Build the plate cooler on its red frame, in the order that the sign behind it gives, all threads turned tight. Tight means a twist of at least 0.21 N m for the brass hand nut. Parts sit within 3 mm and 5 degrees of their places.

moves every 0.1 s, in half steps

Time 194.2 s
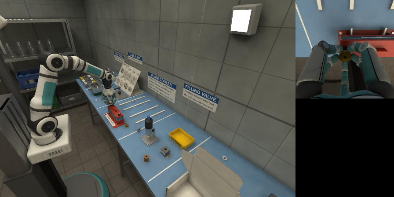C531 R416668518500600500466500406031t500477645i522493646m514518646r487519645l477493646e368555443

R498498499502490501500t500494501i507497501m503507501r495505501l494497501
R498498496500454500500t500495501i505498501m504506501
R498498496501416498500m502503501
R500498497501398498500
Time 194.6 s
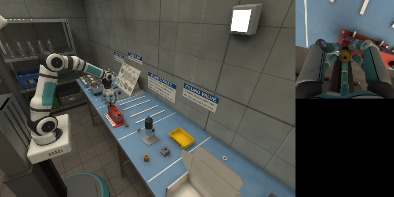C531 R416668518500600501508501400043t500471646i528491646m517524646r482524646l472491647e368555443

R500496497500396500500t500499500
R500496497500396500500
R500498497500394500500
R498498496500394500500
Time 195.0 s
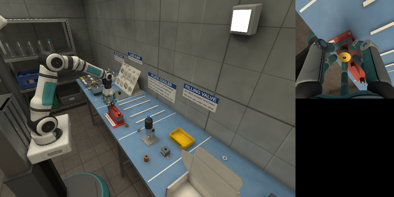C531 R416668517500600500576500435044t500470646i528491647m517524647r482524646l472491647e368555443

R498498496500396500500
R500498497500396500500t500501500i499501500m499499500r501500500l501501500
R500498497501396498500i497501499m498497499r502499499l503501499
R500496497501396498500t500506498i491503497m495492497r505493497l509503497
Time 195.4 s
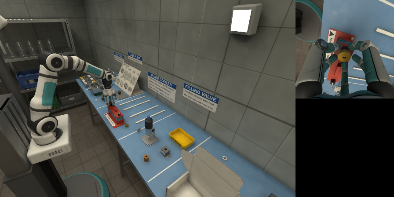C531 R416668517500600501600500506041t500471646i526491646m516523646r483523646l474492646e368555442

R500496497498394499500t500501500i499500500m500499500r500499500l501500500
R498498499498394499500t500505498i494502497m496495497r503495498l506502497
R498498499500396500500t500498501i504499502m502503502r498502502l496499502
R498498496500396500500
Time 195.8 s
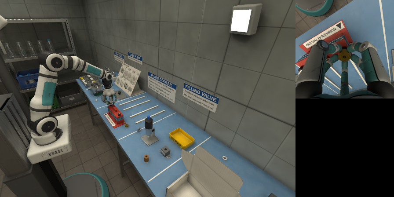C531 R416668517500600500566500575035t500474645i523492645m514520645r485520645l476493645e368555442

R500496497500396500500r498503502
R500498497500394500500
R500498497500394500500m501501500
R498498496500396500500
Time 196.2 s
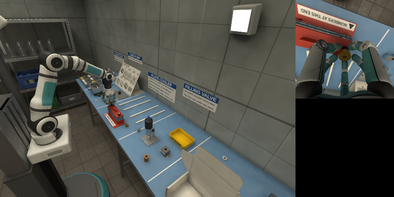C531 R416668517500600500494500600040t500472646i526492647m516522647r484522647l474492647e368555442

R497496497501396498500
R498498499501396498500
R500498497498396499500
R500498497498394499500
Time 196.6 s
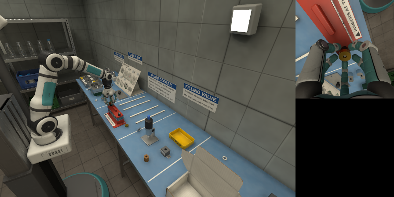C531 R416668517500600500426500567040t500472646i526492647m517523647r484522647l474492647e368555442

R500496497500394500500
R498496496500396500500
R498498496501396498500
R497498497501396498500
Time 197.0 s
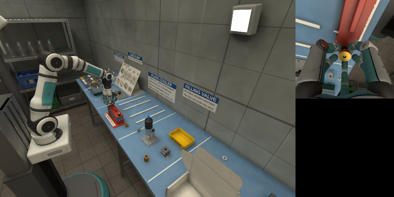C531 R416668517500600500400500496040t500472646i526492647m517523647r484522647l474492647e368555442

R500498497500396500500t500503500i496501500m498497500r502497500l504501500
R500498497500394500500t500504500i495502500m497496500r503496500l506502500
R500498497500408500500t500504500i494502500m497496500
R500496497500448500500t500504501i495501500m497496500r503496500l505501500
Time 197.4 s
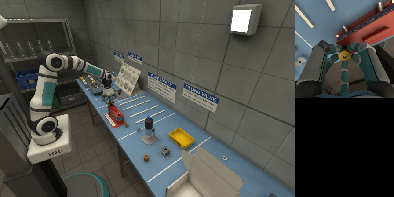C531 R416668517500600500423500436033t500476646i522493647m514520647r486519647l478493647e368555442

R500498497500482500500t500501500i497501499m499498499r501498499l503501499
Rt500507497i489503494m493491495r507491495l512504494
Rt500513492i481506488m489484489r512484489l520506488
R500498497501514498500t500514492i480507487m488484488r513483488l521507487
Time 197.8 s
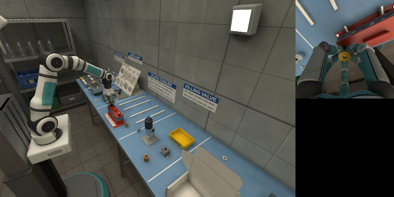C531 R416668517500600500427500431026t500479645i519493646m512516645r487517646l481494646e368555442

R498496499501552498500t500512493i481507488m489485489
R498496499500588500500t500510495i484506491m491487492r510485491l518505490
R500496497502604501500t500511494i482507489m489486490r511483489l520506488
R500496497502606501500t500514493i479508487m487483488r512481487l523506486
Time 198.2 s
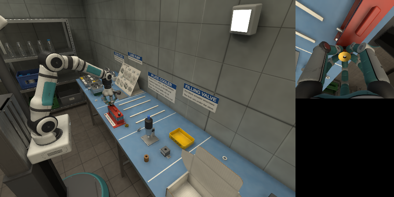C531 R416668517500600501401500488025t500479645i519493646m512516645r488517646l481494646e368555442

R500496497500604500500t500516491i476509484m486481485r514479484l525507483
R500496497500604500500t500516490i475510483m485480484r514478483l526507482
R500496497500606500500i476510484m485480485r514478484l526507483
R500494497500606500500l526507483
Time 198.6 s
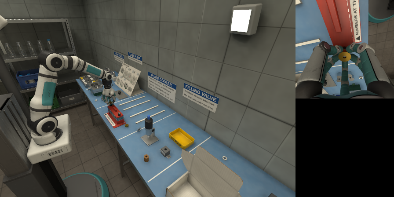C531 R416668517500600500421500561025t500480645i519493645m512516645r488517645l481494646e368555442

R500494497500604500500t500517491i475510483m485479484r515477483l527508482
R500496497502604501500t500518490i473511482m484478483r515476482l528508481
R500496497502606501500i473511481m484478482r515475481l529508480
R500494497500606500500m484479483r515476482l528508481
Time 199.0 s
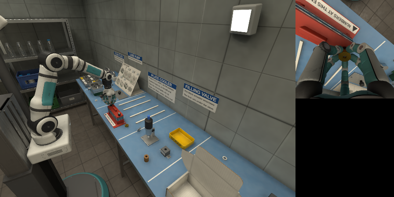C531 R416668517500600501487499599025t500480645i519493645m512516645r488517645l481494646e368555442

R500494497500604500500t500517490i474511482
R500496497500604500500r514476482l528507481
R500496497500606500500
R500494497502606501500
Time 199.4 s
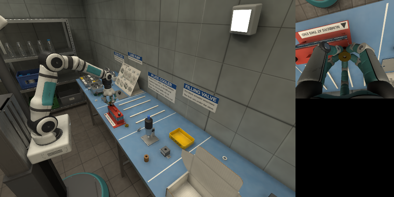C531 R416668517500600500560500580025t500480645i519493645m511516645r488517645l481494646e368555442

R500494497502606501500
R500496497500604500500i475511483m485479484r514477483l527508482
R500496497500604500500
R500494497500606500500
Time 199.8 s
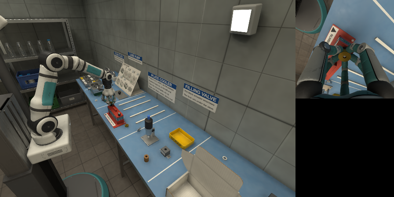C531 R416668517500600500599500515025t500480645i519494646m511516645r488517645l481494646e368555442

R500496497500606500500
R500496497501604498500
R498496496501604498500
R498496496502606501500
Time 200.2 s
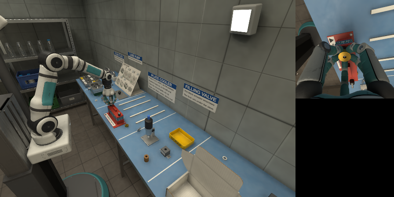C531 R416668517500600500581500441025t500480645i519494646m511516645r488517645l481494646e368555442

R500496497502606501500
R500496497500604500500
R500496497500604500500t500516491i476511484m486480485r513477484l526507483
R500496497500606500500t500508496i488505493m493490494r507488493l513504493
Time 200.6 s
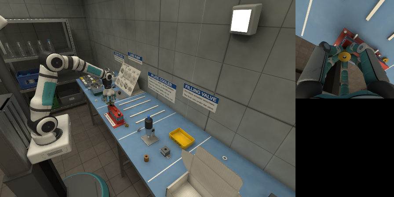C531 R416668517500600500516500401025t500479645i519494645m511516645r487517645l481494646e368555442

R500496497500606500500t500499500i499500500m500499500r501500500l501500500
R498496499500588500500i501500500m501500500r500501500l499500500
R498496499501548498500m500501500
R498498499501516498500t500500499i501500499m500501499r500500499
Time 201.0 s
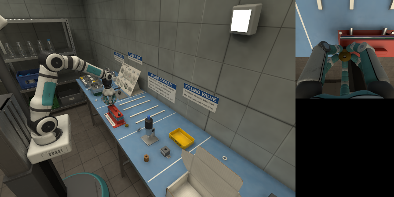C531 R416668517500600500466501406029t500478645i521492646m513518646r487520646l479494646e368555442

R498498496t500498500m500501499r499500499l500499499
Rt500494500i505499499m502504499r497503499l495498499
R500496497500498500500t500494501i508499500m504505500r496504500l493497500
R500498497500468500500i507499501m504505501r497504501
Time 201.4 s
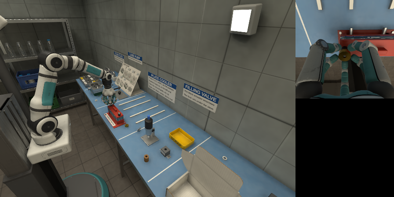C531 R416668517501600500468501405038t500472646i526492645m515521645r484522645l474492646e368555442

R500498497500426500500t500498501i504499501
R498498496500402500500
R497498497500396500500
R498498499500396500500t500499500
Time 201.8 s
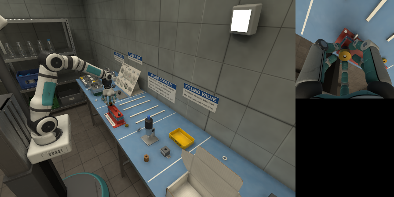C531 R416668517500600500538500407042t500471646i528491646m517523646r483524646l472491646e368555442

R500498497500396500500
R500498497500396500500
R500498497500394500500
R500498497501394498500
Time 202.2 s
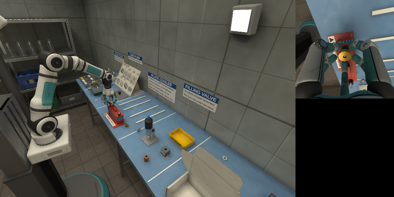C531 R416668517500600500592500461042t500470646i528491646m517523646r483524646l472491646e368555442

R500498497501396498500m501501500
R498496496500396500500t500504499i494502498m497496498r503495498l506502498
R498498496498394499500t500501500i499500500m500500501r500499500l501500500
R500498497500394500500t500504499i495502498m497496499r503495498l505502498
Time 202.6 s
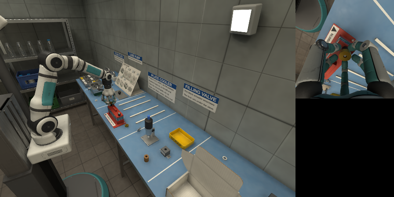C531 R416668517500600500593499537039t500472646i525492645m516522646r484521645l474492645e368554442

R498498499500396500500t500499501i502499501m501502501r499501501l498499501
R498498499500396500500t500501500i498501500m499498500r501499500l502501500
R498498499500394500500t500499501i502499502m501501501r498502502l498499502
R500498497500394500500r499502501l499500501
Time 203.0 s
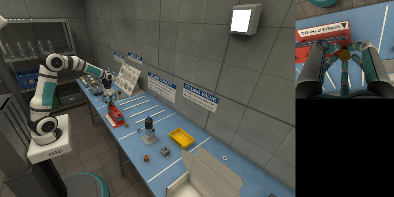C531 R416668517500600500540500592038t500473646i525492646m516522646r484521646l474492646e368555442

R500498497501396498500
R498498496501396498500i501500500
R498496496498396499500
R500498497498394499500
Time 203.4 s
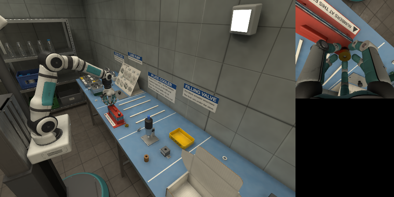C531 R416668517500600500464500593040t500472647i526491647m516522646r484523647l474492647e368555442

R498498499500394500500
R500498497500396500500
R500496497501396498500
R500498497501396498500
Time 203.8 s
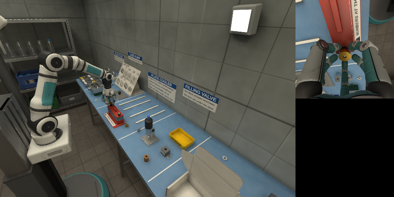C531 R416668517500600500413500550040t500472647i527491647m516522646r484523647l474492647e368555442

R498498496500396500500
R498498496500394500500
R498498499500394500500t500502500i498500500m499499500r501498500l502500500
R498498499501396498500t500505500i495501500m497497500r503496500l505501500
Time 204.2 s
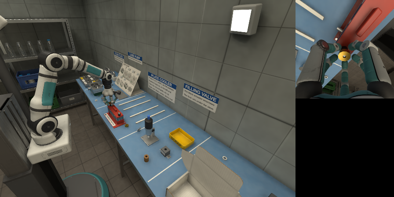C531 R416668517500600500406500465038t500473647i526491647m516522646r484522647l474492647e368555442

R500498497501398498500t500505500r503496500
R500498497500430500500t500505500i495502500m497496500r503496500l505502500
R500498497500472500500t500502500i498501500m499498500r501498500l502501500
R500498497500494500500t500505498i494502497m496495497r504494497l506502497
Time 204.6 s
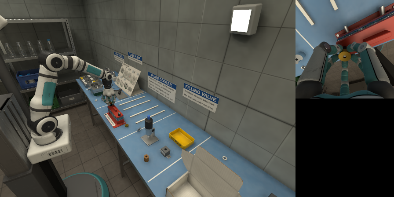C531 R416668517500600501428500430030t500477647i521493647m513519647r487518647l479493647e368555442

Rt500510494i487504492m492489492r508489492l513505492
Rt500511493i485505491m491487491r509487491l516505491
R498496496t500511494r509488492
Rt500512494i484505491m490486491r510486491l517506490
R498494496500516500500t500516492i480506488m488483488r512483488l521508487
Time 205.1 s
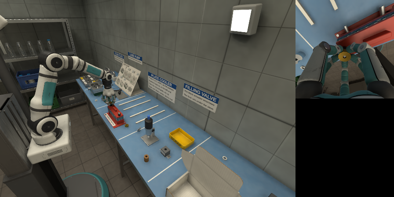C531 R416668517500600500428500430026t500479646i519494645m512517645r488516645l481493645e368555442

R500494497500556500500t500518490i477508485m486480485r514480485l524509484
R500494497500590500500t500520488i475509483m485478483r515478483l526510482
R498494496500604500500i474509482m484477482r516478482l527510481
R498494496500606500500i475508483m485478483r515478483l526509482
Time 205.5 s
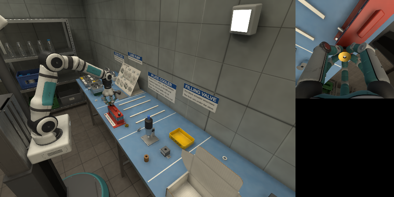C531 R416668517500600500402500479025t500480645i519494645m512517645r489516645l481493645e368555442

R498494496500606500500l525509482
R498494496500606500500
R498494496500604500500
R498494496502604501500
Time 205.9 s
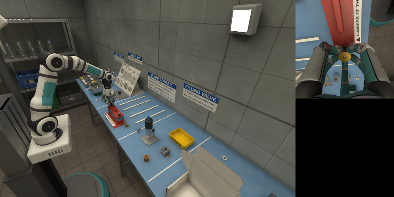C531 R416668517500600500411500546025t500480645i519494645m511517645r489516645l481493645e368555442

R498494496502606501500m486477484l525510483
R498494496500606500500
R498494496500606500500
R498494496500604500500
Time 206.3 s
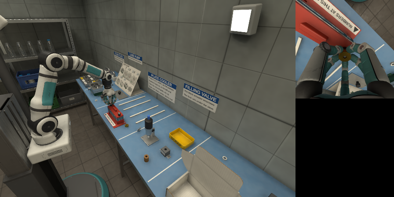C531 R416668517501600500479500598025t500480645i519494645m512517645r489517645l481494645e368555442

R498494496502604501500
R498494496502606501500
R498494496500606500500i475508484m486477483r513477483l525509483
R500494497500606500500
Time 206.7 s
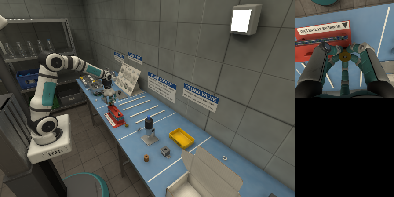C531 R416668517501600500553499585025t500480645i519494645m512517645r489517645l481494645e368555442

R500494497502604501500
R500494497502604501500
R500494497500606500500
R498494499500606500500
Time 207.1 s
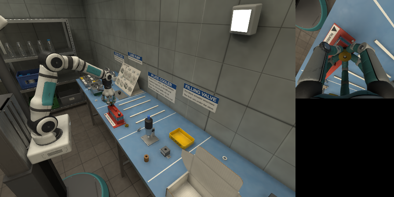C531 R416668517500600500597500523025t500480645i519494645m512517645r489516645l482494645e368555442

R500494497500604500500
R500494497502604501500
R500496497502606501500r512478484
R500494497500606500500
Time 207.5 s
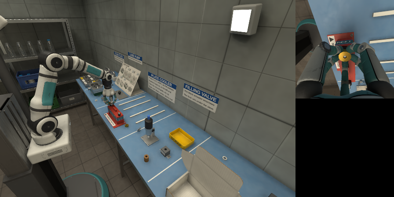C531 R416669517500600501585500448025t500480645i519494645m512517645r489516645l482494645e368555442

R500494497500606500500
R500496497500606500500
R500494497500604500500t500517490i477508485m487479485r511480486l522508485
R500494497500604500500t500508496i489504494m494490494r505490494l511504494
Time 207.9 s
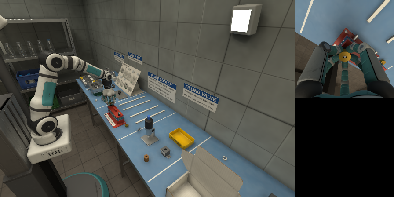C531 R416669517500600500524500403025t500480645i519494645m512517645r489516645l481494645e368555443

R500496497502606501500t500499500i499500500m500500501r501500500l500501500
R498496496502586501500i501500500m500501500r500501500l499500500
R498496496500544500500m500501500
Rt500500499i501500499m500501499r499500499l500500499
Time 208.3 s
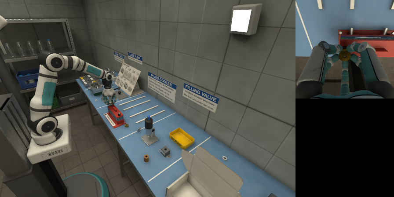C531 R416668517500600501466500406029t500477646i521493646m513518646r488518646l479493646e368555442

Rt500499499i501500499m501501499r499501499l499499499
R500498497500500500500t500495500i506499500m504504500r496504500l495498500
Rt500493501i507498501m504505501r495505501l493497501
R500498497500474500500l494498501
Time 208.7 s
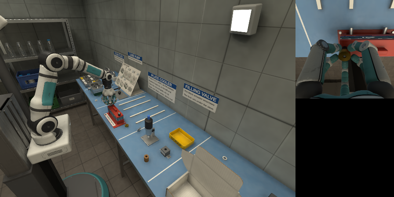C531 R416668517500600500466500406037t500473646i525492645m516521645r485521645l475492646e368555442

R500498497500432500500t500497501r497503501
R498498499501404498500
R497498497501396498500
R498496496500394500500
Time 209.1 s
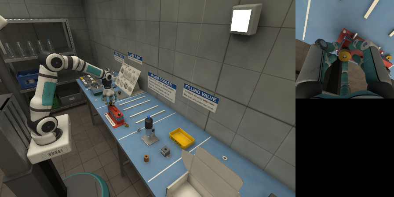C531 R416668517500600501526500404043t500470647i528491646m517523646r483524646l472490646e368555442

R500498497500394500500m501501501
R500498497500396500500
R500498497500396500500
R500498497500396500500
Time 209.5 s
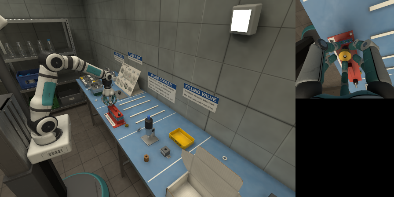C531 R416668517500600500587500450044t500470647i528491646m518524647r483524646l472490646e368555442

R500498497500396500500t500502500i499501501m499498500r501499501l501501501
R498498499501394498500t500505499i496501499m496495498r503496499l504502499
R498498499501394498500t500502499i499500500m499498499r501499500l501501500
R498498496500396500500t500501500i499500500
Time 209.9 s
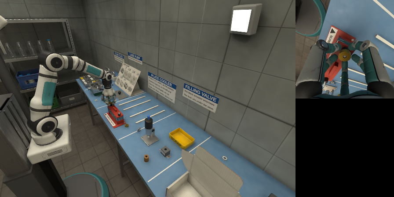C531 R416668517500600501597500526038t500473646i526491646m516521646r484522646l474492646e368555442

R498496496498396499500m501501501
R500496497498396499500
R498498499500396500500
R500500497500396500500
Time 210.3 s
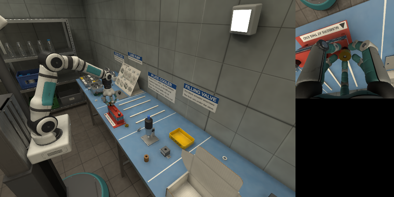C531 R416668517500600500551500586040t500472647i526491646m517522647r484523646l473492646e368555442

R500498497500394500500
R500496497500394500500
R500498497501396498500
R500498497501396498500
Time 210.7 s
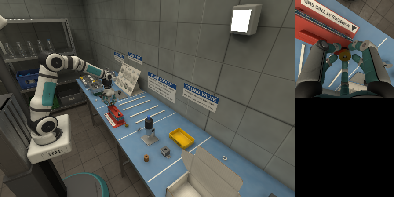C531 R416668517500600501476500597040t500472647i526491646m517522647r484523646l473492646e368555442

R497498497500396500500
R498498499500396500500
R500498497500394500500
R500498497500394497500
